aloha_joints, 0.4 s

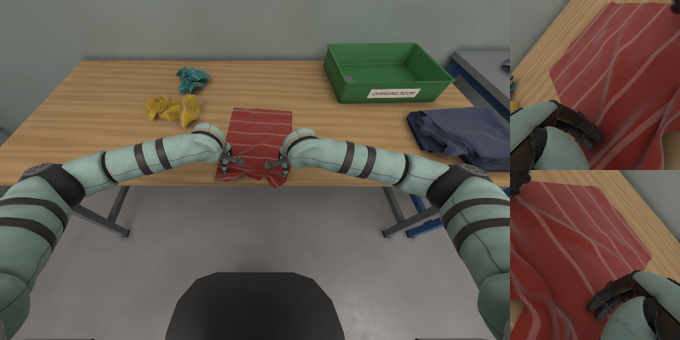R joints 61 42 -64 108 66 -97 103, 494 -92 16, -13 0 -99, 99 4 -13, 36, tips 13 15 104, 18 64 105, 4 64 105. L joints 61 42 -63 105 66 -93 96, 507 92 17, -13 1 -99, -99 9 13, 36, tips 13 -15 104, 18 -64 106, 3 -64 106. Torso joints 223. Base. Head 0 48. Camera 147 0 534, 55 0 -84, 0 -100 0
[1.071, 0.731, -1.097, 1.826, 1.145, -1.630, 1.681, 0.45, 0.013, -0.015, 0.104, 0.018, -0.064, 0.106, 0.003, -0.064, 0.106, 1.066, 0.737, -1.117, 1.877, 1.145, -1.690, 1.801, 0.45, 0.013, 0.015, 0.104, 0.018, 0.064, 0.105, 0.004, 0.064, 0.105, 0.223, 0.000, 0.000, 0.000, -0.001, 0.839]

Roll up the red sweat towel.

[1.054, 0.746, -1.104, 1.882, 1.147, -1.662, 1.724, 0.44, 0.013, -0.014, 0.105, 0.018, -0.063, 0.105, 0.003, -0.064, 0.105, 1.061, 0.738, -1.120, 1.886, 1.148, -1.697, 1.809, 0.45, 0.013, 0.014, 0.105, 0.018, 0.064, 0.106, 0.004, 0.064, 0.105, 0.223, 0.000, 0.000, 0.000, -0.002, 0.839]
